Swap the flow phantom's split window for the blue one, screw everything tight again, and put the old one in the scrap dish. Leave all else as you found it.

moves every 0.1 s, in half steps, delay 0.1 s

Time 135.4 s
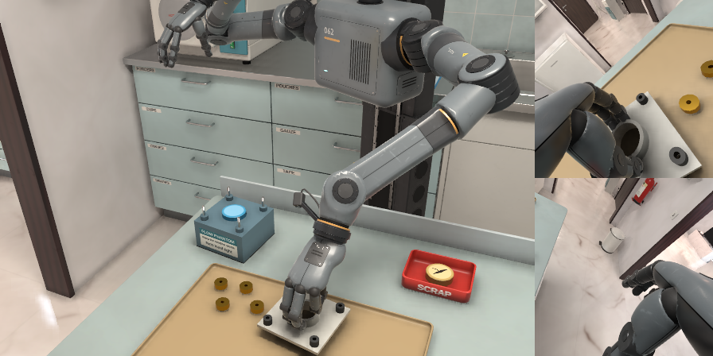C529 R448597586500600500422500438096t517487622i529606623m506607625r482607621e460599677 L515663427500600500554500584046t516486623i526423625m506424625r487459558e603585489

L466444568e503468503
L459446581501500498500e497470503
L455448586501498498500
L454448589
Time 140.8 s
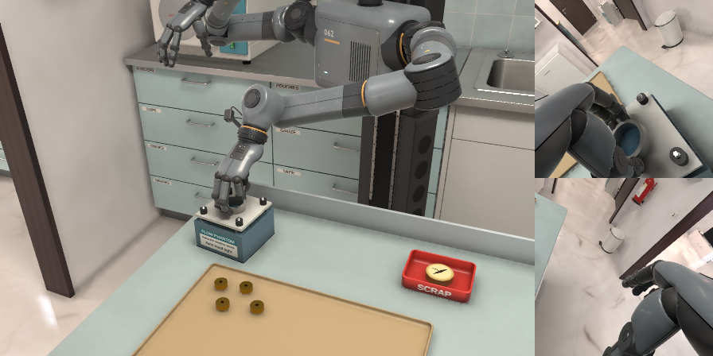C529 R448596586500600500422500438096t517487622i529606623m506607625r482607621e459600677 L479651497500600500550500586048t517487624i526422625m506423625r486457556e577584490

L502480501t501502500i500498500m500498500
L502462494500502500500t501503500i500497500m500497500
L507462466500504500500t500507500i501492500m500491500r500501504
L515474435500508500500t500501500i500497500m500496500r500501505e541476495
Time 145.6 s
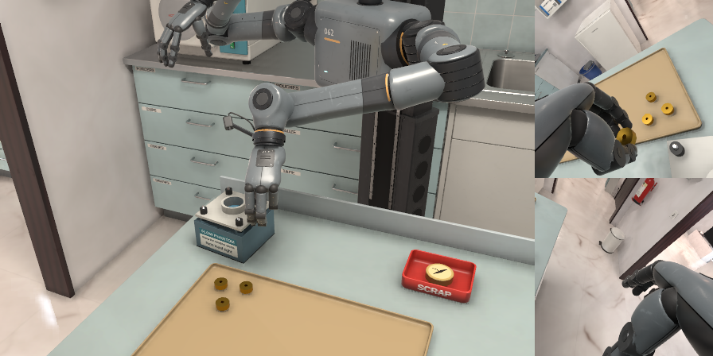C529 R448596586500600500422500438096t517487622i529606623m506607625r482607621e459600677 L494643478499600500498500600018t517468623i525433624m506434624r486458556e583580489

L501496600501446498500e430508513
L500496586499454497500e436500515
L502502570499460497500e444490516
L502506555501468498500e452482518
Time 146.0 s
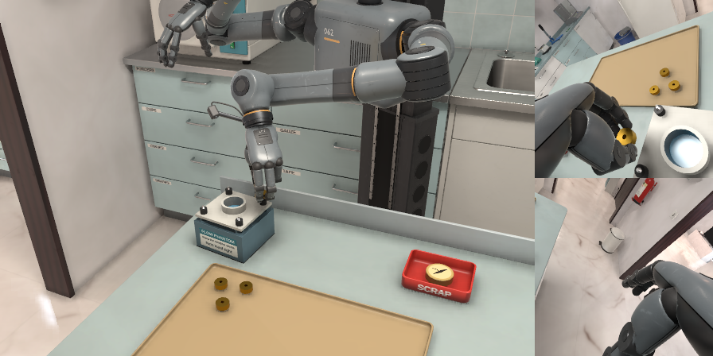C529 R448596586500600500422500438096t517487622i529606623m506607625r482607621e459600677 L494642495499600500467500594018t517468623i525433624m506434624r486458556e573580491

L502514533501482498500e469484513
L500518515501492498500e484494507
L500512504e492498503
Le497498501
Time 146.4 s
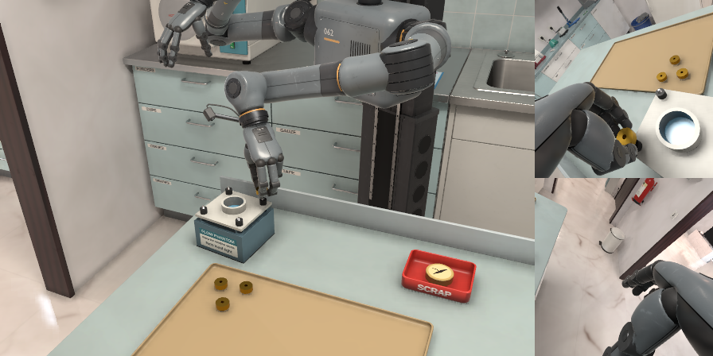C529 R448597586500600500422500438096t517487622i529606623m506607625r482607621e459600677 L494646501500600500455500589018t517468623i525433624m506434624r486458556e565577494

hold
L500500500
hold
L501502503e499492502
L501504503e497488503
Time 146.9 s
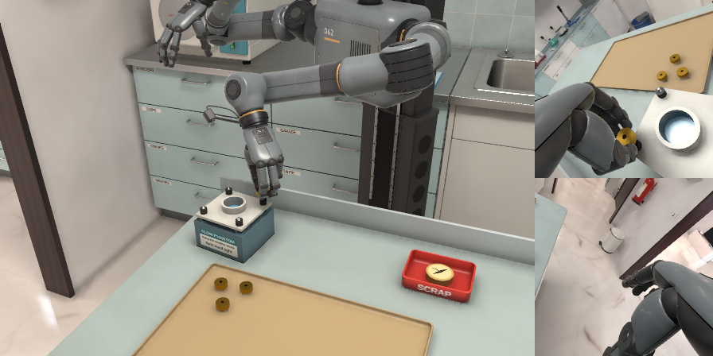C529 R448597586500600500422500438096t517487622i529606623m506607625r482607621e459600677 L494646501500600500455500589018t517468623i525433624m506434624r486458556e565577494

L501504503e497488503
L502504501e497488503
L502506501e497492503
L500506500
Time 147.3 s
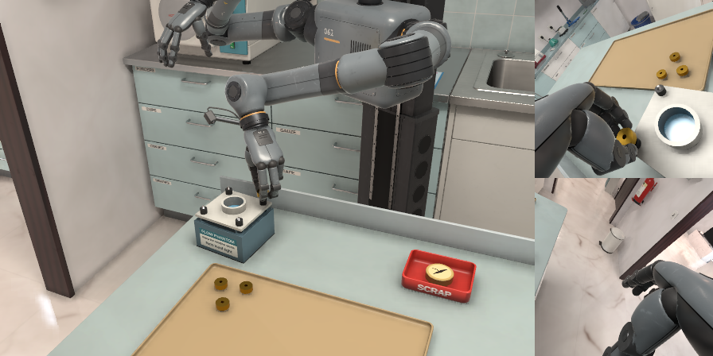C529 R448597586500600500422500438096t517487622i529606623m506607625r482607621e459600677 L495647501500600500455500589018t517468623i525433624m506434624r486458556e565575495

hold
L500502500500508500500
L503504499500546500500
L503504499502588501500
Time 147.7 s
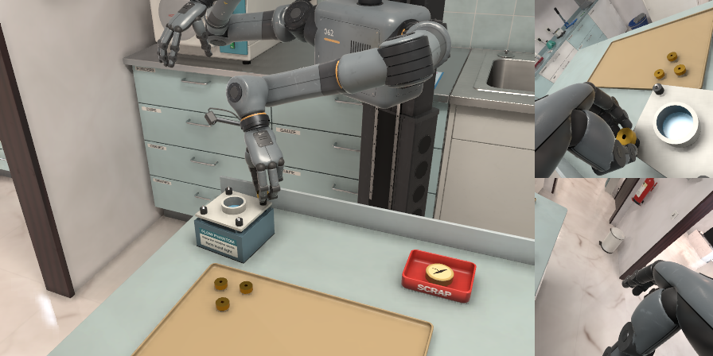C529 R448597587500600500422500438096t517487622i529606623m506607625r482607621e459600677 L494648501500600500461500592018t517468623i525433624m506434624r486458556e565575495

L503502499502610501500
L503502499501614503500
L503502499501614503500
L503502499502614501500
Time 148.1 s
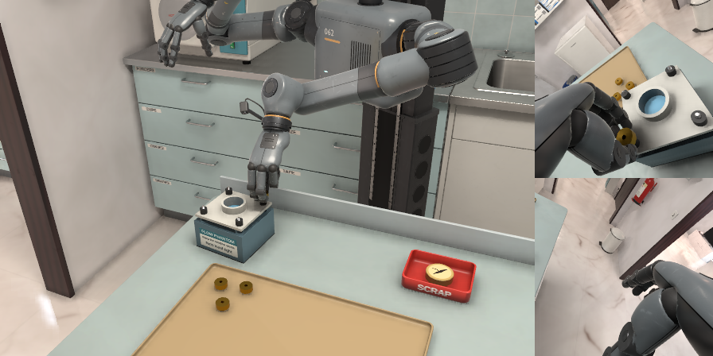C529 R448596586500600500422500438096t517487622i529606623m506607625r482607621e459600677 L495648501500600500548500588018t517469623i525434624m506434624r486458556e588573490

L503502499500616500500e591486504
L503502499501612503500
L501502498501596503500
L501502498501578503500
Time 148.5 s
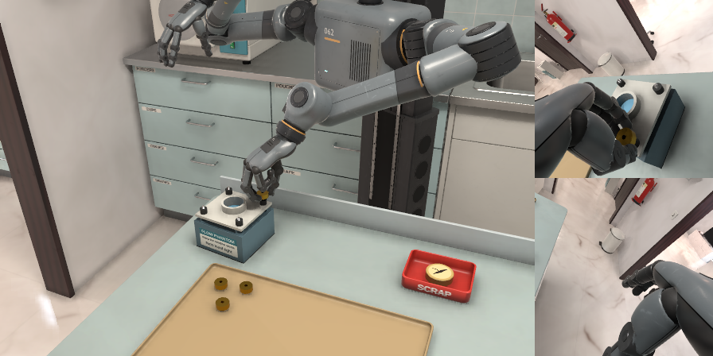C529 R448596586500600500422500438096t517487622i529606623m506607625r482607621e459600677 L496648501501600500594499534018t517469623i525433624m506434624r486458556e601570490

L501502498502568501500
L499502497502564501500
L499502497500562500500
L498502499500560500500
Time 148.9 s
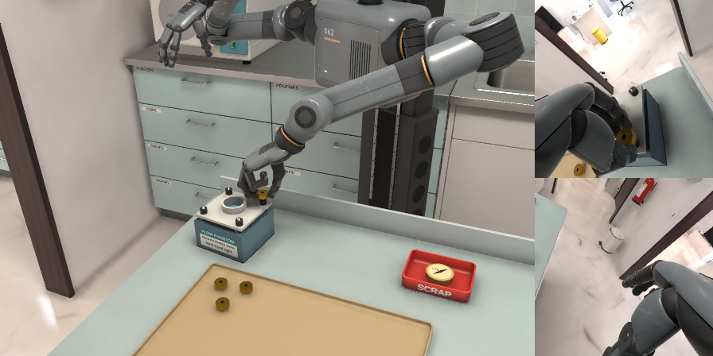C529 R448596587500600500422500438096t517487622i529606623m506607625r482607621e459600677 L496648500500600500599500484018t517469623i525434624m506434623r486458556e602566492

L498502499500560500500e478536489
L498502499500572500500e476566484
L498502499500588500500t501488496i500505499m500504499
L496500499501602498500
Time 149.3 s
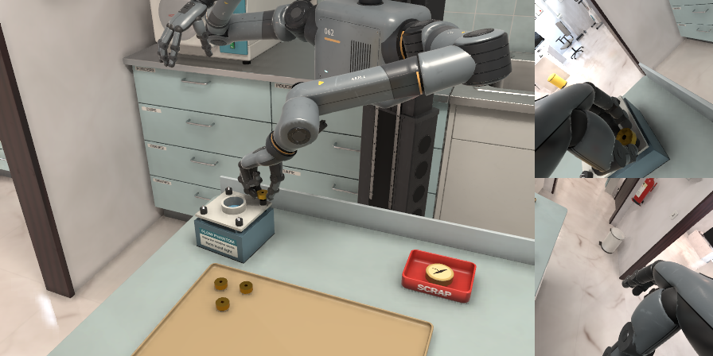C529 R448596586500600500422500438096t517487622i529606623m506607625r482607621e459600677 L496648500500600499579500438018t517469623i525434624m506434623r486458556e598573490

L496494499501610498500
L496492500502588501500
L497494501502544501500
hold
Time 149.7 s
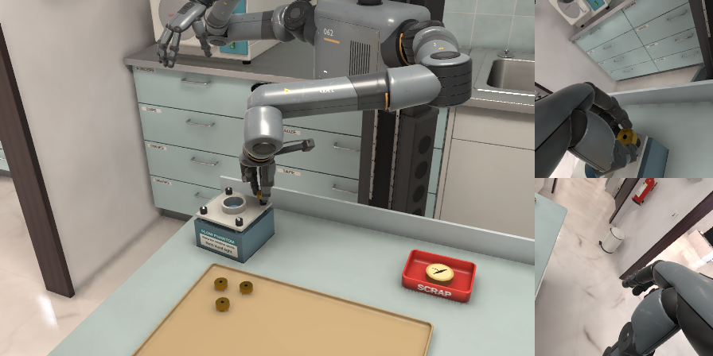C529 R447597586500600500422500438096t517487622i529606623m506607625r482607621e459600677 L495648500499600501522501402018t518469622i525433624m506434624r486458556e581583489

hold
L499494502
L499498502500500500500
Lt499488497
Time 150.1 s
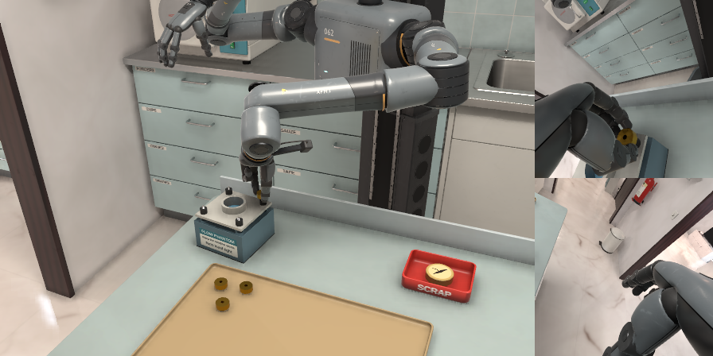C529 R448597586500600500422500438096t517487622i529606623m506607625r482607621e459600677 L495648500499600501522501402018t518469622i525433624m506434624r486458556e581583489

hold
hold
L499496502498498499500t500493498i500503499m500503499
R499500502 L497494501t500499500i500501500m500501500
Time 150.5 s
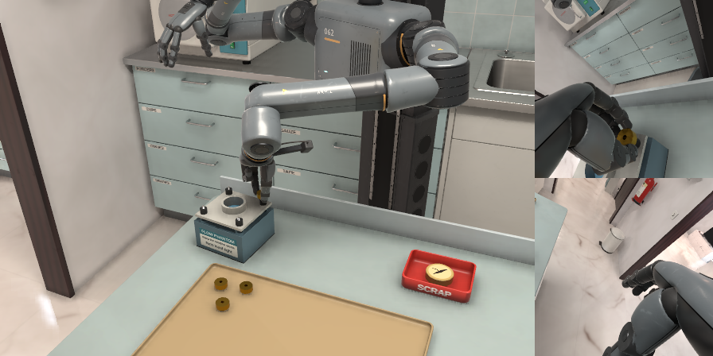C529 R448597586500600500422500438096t517487622i529606623m506607625r482607621e459600677 L495648500499600501522501402019t517469623i525434624m506434624r486458556e581583489

L497494501499500497500t501501500i500499500m500499500
L497492501t500501500i500498500m500498500
L500478500t500501499i500498500m500497500
L498464493500494500500t500502499i500497500m500497500
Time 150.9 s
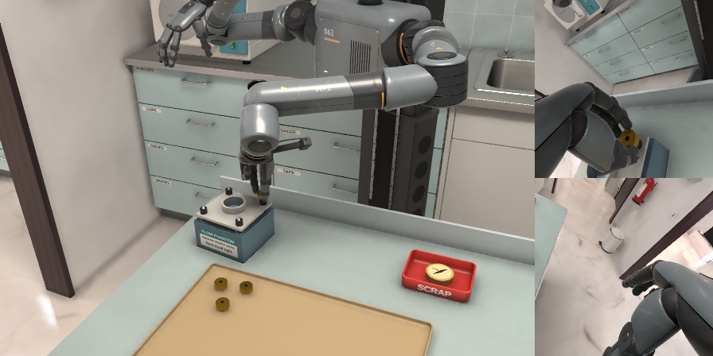C529 R448597586500600500422500438096t517487622i529606623m506607625r482607621e459600677 L495645500500600500522500402023t518471623i525432624m506432624r486458556e581582489

L492466467500466500500t500508500i501493500m500493500r500501503
L482478437500434500500t499509501i501494500r500502506e533482498
L478492416500414500500t499508501r500502507e533478498
L473500405500404500500m500498500r500501506
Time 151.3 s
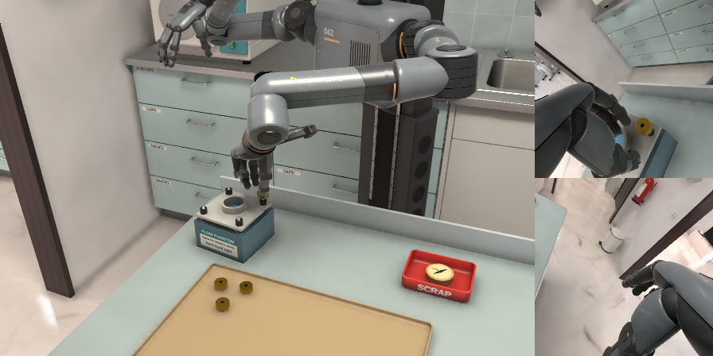C529 R448597587500600500422500438096t517487622i529606623m506607625r482607621e459600677 L491640488500600500560500420037t517479623i526425624m506426624r487460562e586578489

L472504403498398499500r500500504
L471504405498398499500r500500503
L469506406497398501500e504480501
L468514408497400501500e488476504
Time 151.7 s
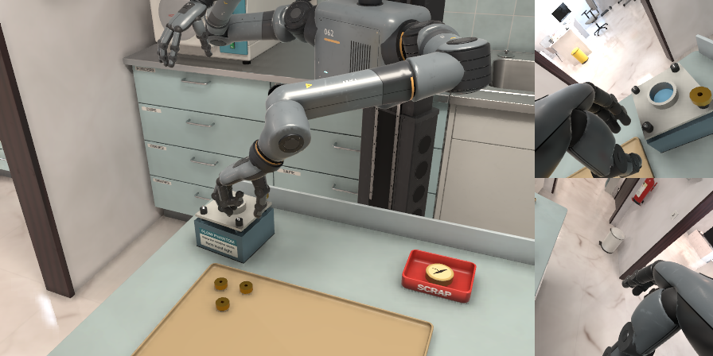C529 R448596586500600500422500438096t517487622i529606623m506607625r482607621e459600677 L485641467501600501599499483040t517481624i526425624m506425624r487460566e590575489

L470538413497408501500e471490503
L473564422497418501500e458510503
L476576435497430501500e456528502
L481576445497442501500e452536502
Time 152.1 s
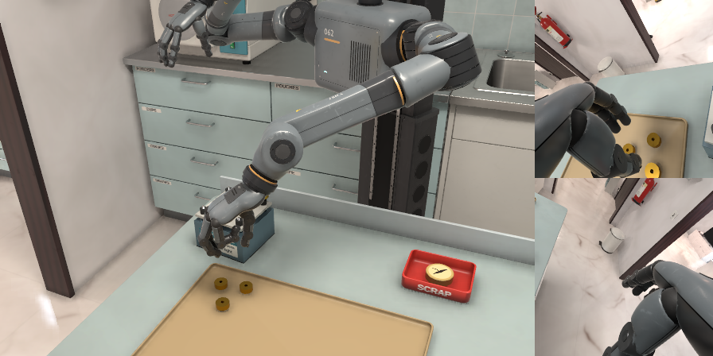C529 R448597587500600500422500438096t517487622i529606623m506607625r482607621e459600677 L480650452501600501592499539040t517481624i526425624m506425624r487460566e584574490

L485568455497452501500e455540504
L489558463497460501500e461538506
L490546470497468501500
L492536477498476499500
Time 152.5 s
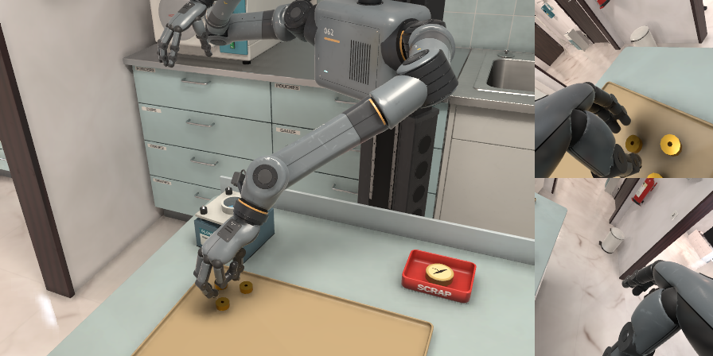C529 R448596586500600500422500438096t517487622i529606623m506607625r482607621e459600677 L477663442500600501574499567040t517481624i526425624m506425624r487460566e574582491

L496520490498486499500
hold
hold
hold
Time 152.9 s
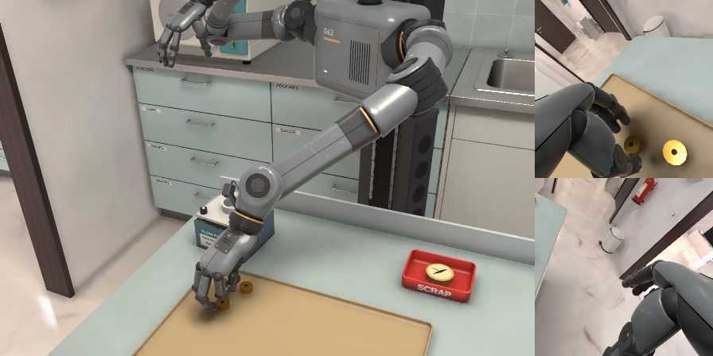C529 R448597586500600500422500438096t517487622i529606623m506607625r482607621e459600677 L476667440500600500568500573040t517481624i526425624m506425624r487460566e570586492

hold
L501512498
L501522496t500498500i500502500m500502500
L501526498t500497500i500501500m500501500
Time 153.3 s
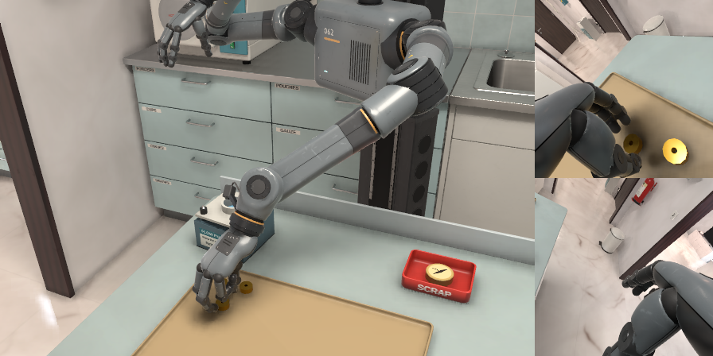C529 R448596587500600500422500438096t517487622i529606623m506607625r482607621e459600677 L476668440500600500568500573040t517481624i526425624m506425624r487460566e570586492

L500522500t500492499i500502500m500503499r500500498
L502512501t500496500i500503500m500504500r500500501
Lt500492500i499509500m500509500r500500501
Lt500497501i499511501m500510501
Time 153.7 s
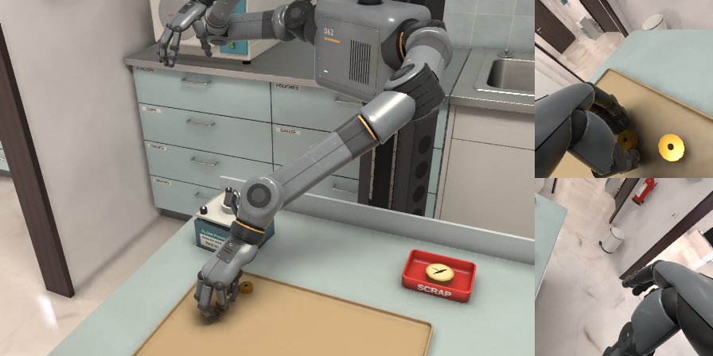C529 R448596587500600500422500438096t517487622i529606623m506607625r482607621e459600677 L476672440500600500568500573031t517476623i526428624m506429624r487460566e569589492

Lt500497500i499509500m500504500
L499502497500498500500t500496500m500504500
Lt500497499i500502499m500501499
Lt501491498i500504499m500504499r500500498
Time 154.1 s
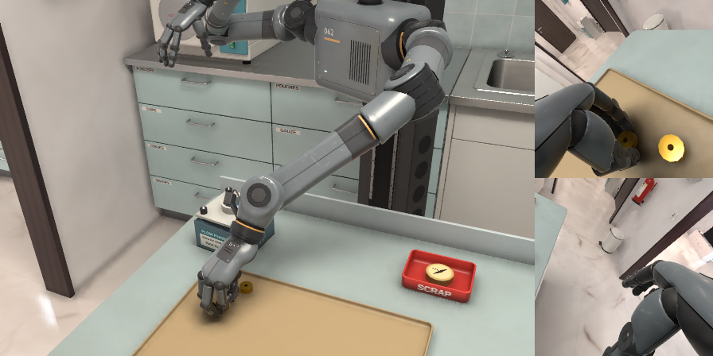C529 R448596587500600500422500438096t517487622i529606623m506607625r482607621e459600677 L476671440500600500567500574021t517474624i525436625m506437624r487460567e569589492

L500500500500502500500t501486496i500506498m500505498r500500497
L500482500t502485496i499507498m500506498
L500460504500498500500i499509498m500506498r500500497
L505434521500480500500r500500497e515454495
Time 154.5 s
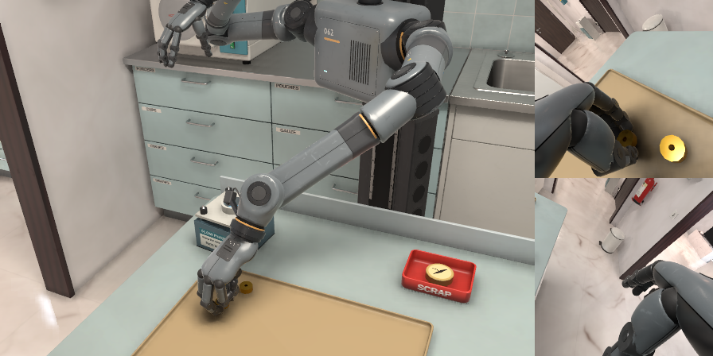C529 R448597586500600500422500438096t517487622i529606623m506607625r482607621e459600677 L476669440500600500568500573018t517471623i525436625m506437624r487460564e570588492

L506416543500462500500m500506498
L510404562498446499500r500500497
L510404577499432497500
L512420589501418498500e473454515
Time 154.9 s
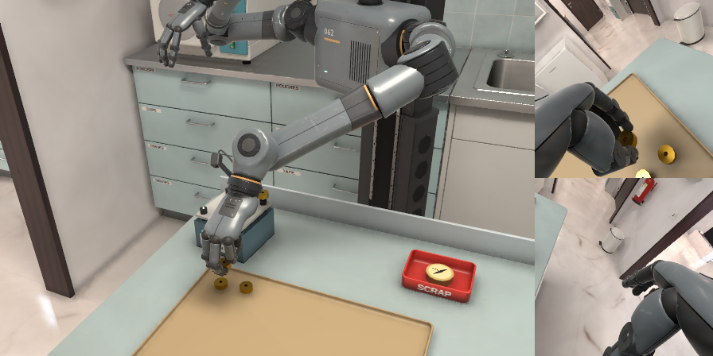C529 R448596586500600500422500438096t517487622i529606623m506607625r482607621e459600677 L478651450499600500542501591018t517471623i525436625m506438624r487460561e574578491

L512440600501410498500r500499497e451466521
L514468600501410496500e436482526
L514490596501414496500e431496528
L512506578500430496500e440508526
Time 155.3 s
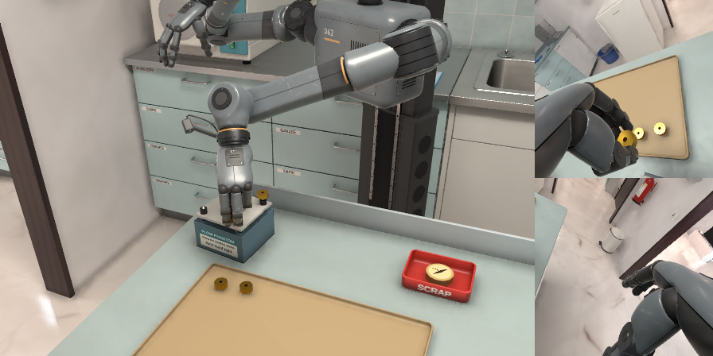C529 R448597587500600500422500438096t517487622i529606623m506607625r482607621e459600677 L481641471499600500478499598018t517471623i525436625m506438624r487459558e566571495

L509514558499448497500r500499499e456514519
L505524530501470498500e471514512
L503526510
L502518501
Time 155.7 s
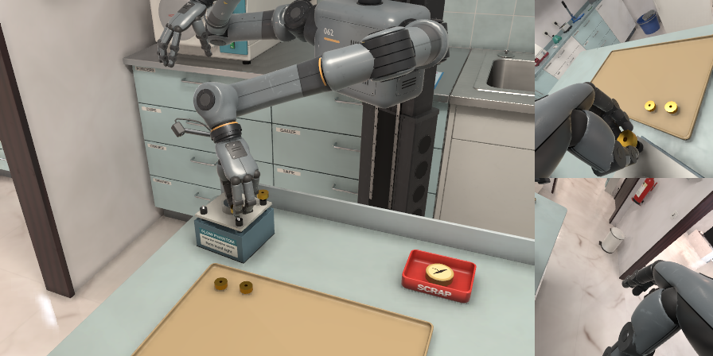C529 R448596587500600500422500438096t517487622i529606623m506607625r482607621e459600677 L482644481499600500448500585018t517471623i525436625m506438624r487458557e557573499

L500506500
hold
hold
L503498499
L503500497
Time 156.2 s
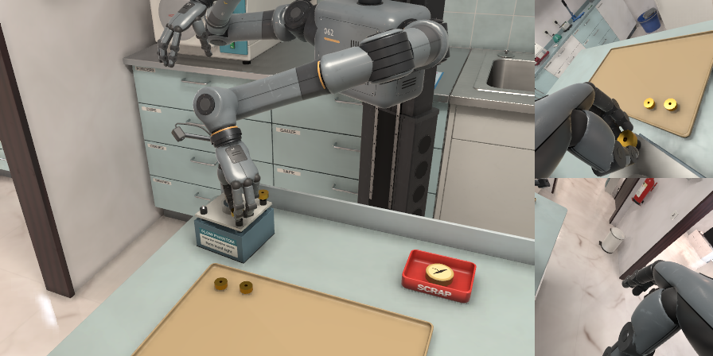C529 R448597587500600500422500438096t517487622i529606623m506607625r482607621e459600677 L482646481500600500448500585018t517471623i525436625m506438624r487458557e556574499

L503502497
L503504499
L502504501
L500504500
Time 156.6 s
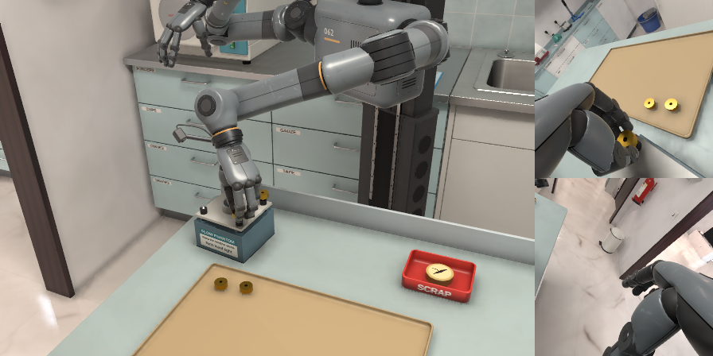C529 R448597586500600500422500438096t517487622i529606623m506607625r482607621e459600677 L483647480500600500448500585018t517471623i525436625m506438624r487458557e557574499

L500504500
L500504500500508500500
L500502500500546500500
L500502500502590501500
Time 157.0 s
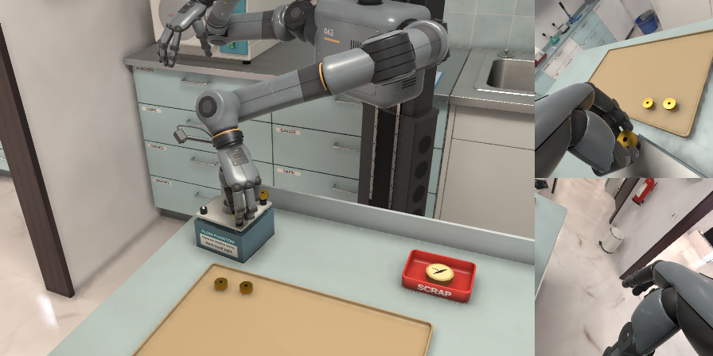C529 R448597587500600500422500438096t517487622i529606623m506607625r482607621e459600677 L483647480500600500454500589018t517471623i525436625m506438624r487458557e557574499

L500502500502610501500e588478468
L500502500502612501500
L499502502502614501500e592488479
L499502502501614503500
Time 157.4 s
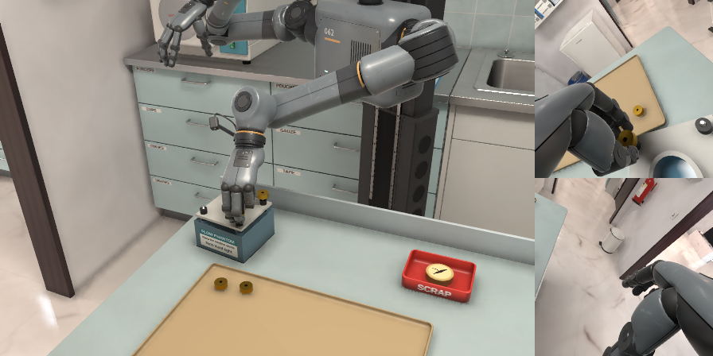C529 R448596586500600500422500438096t517487622i529606623m506607625r482607621e459600677 L483647480501600500531500595018t517472623i525437625m506438624r487458557e574571492

L501502503501610503500
L501502503502604501500t500487496r500499500e550488498
L501502503502588501500e524474505
L501502503501570503500
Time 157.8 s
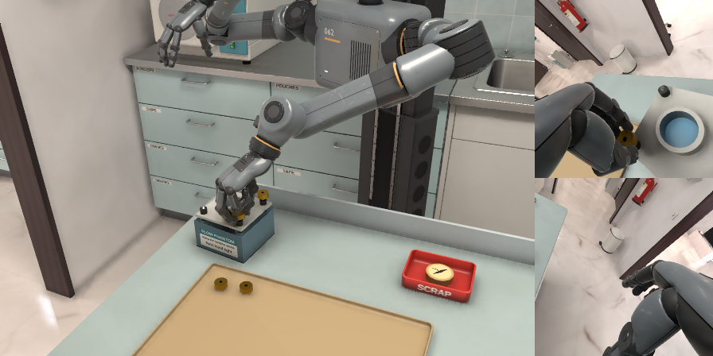C529 R448596586500600500422500438096t517487622i529606623m506607625r482607621e459600677 L483647480501600500590499544018t517471623i525436625m506438624r486457557e589569490

L502502501502560501500
L500502500500558500500
L500502500500560500500e491524494
L499502502500560500500e496554488
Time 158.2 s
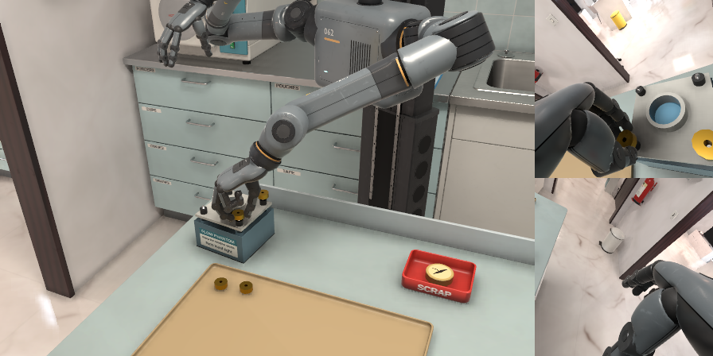C529 R448596587500600500422500438096t517487622i529606623m506607625r482607621e459600677 L483647480500600500600500499018t516472623i525437625m506438624r486457557e589565491

L499500502500562500500e493570486
L500500500500566500500e482570491
L500500500500580500500
L500500500500594500500
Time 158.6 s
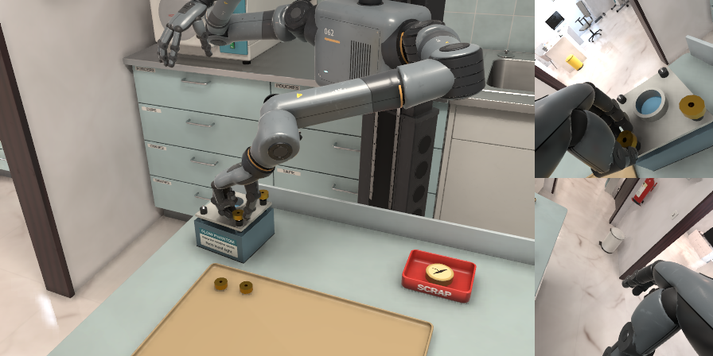C529 R448596586500600500422500438096t517487622i529606623m506607625r482607621e459600677 L483648480500600499588500453018t516472623i525437625m506438624r486457557e587578489

L498496499500604500500
L498492499500606500500e387524530
L499492502501570498500e415506529
L499492502499528497500
